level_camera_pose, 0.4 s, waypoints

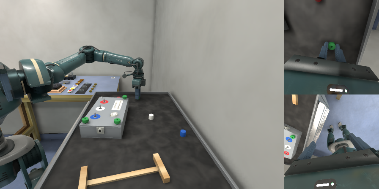R -386 156 313, 0 100 0, -71 0 -70, 110. L -15 354 860, 1 100 2, 23 -2 97, 23. Base. Camera 1457, 1 37 93, 100 -3 0
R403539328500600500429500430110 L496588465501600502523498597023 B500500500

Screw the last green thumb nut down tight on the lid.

L496574465501600502522498598012
